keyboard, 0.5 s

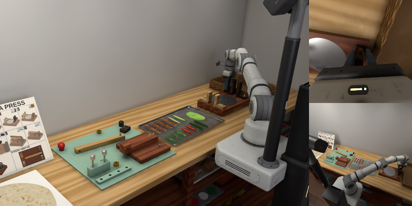R 522 806 2181, 0 100 0, 53 0 85, 33. Base. Camera 890, 2 40 92, 100 -4 0

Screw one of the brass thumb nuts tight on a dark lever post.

> q61
